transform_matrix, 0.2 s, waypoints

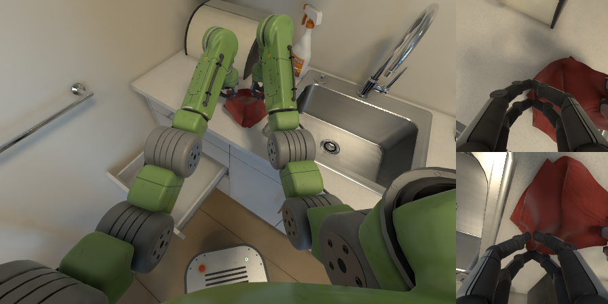R 659 -245 988, 24 -8 -97, 33 94 0, 0, tips 18 -7 147, 18 8 148, -18 4 147, -18 -5 147. L 699 -114 984, 39 -13 -91, -33 -94 0, 0, tips 18 3 147, 18 -5 148, -18 -6 147, -18 9 147. Camera 104 -14 1471, 53 -9 -84, -17 -98 0
right matrix: -0.915 0.328 0.235 0.659 0.319 0.945 -0.077 -0.245 -0.247 0.005 -0.969 0.988; gripper: 0.000; thumb: 0.018 -0.007 0.147; index: 0.018 0.008 0.148; middle: -0.018 0.004 0.147; ring: -0.018 -0.005 0.147
left matrix: 0.858 -0.331 0.393 0.699 -0.303 -0.943 -0.134 -0.114 0.415 -0.004 -0.910 0.984; gripper: 0.000; thumb: 0.018 0.003 0.147; index: 0.018 -0.005 0.148; middle: -0.018 -0.006 0.147; ring: -0.018 0.009 0.147

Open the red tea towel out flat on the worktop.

right matrix: -0.957 0.170 0.234 0.680 0.161 0.985 -0.058 -0.231 -0.241 -0.018 -0.970 1.015; thumb: 0.018 0.027 0.123; index: 0.018 -0.039 0.109; middle: -0.018 -0.042 0.108; ring: -0.018 0.041 0.108
left matrix: 0.856 -0.333 0.394 0.710 -0.303 -0.943 -0.138 -0.079 0.418 -0.002 -0.909 1.012; thumb: 0.018 -0.030 0.122; index: 0.018 0.043 0.106; middle: -0.018 0.040 0.109; ring: -0.018 -0.038 0.109
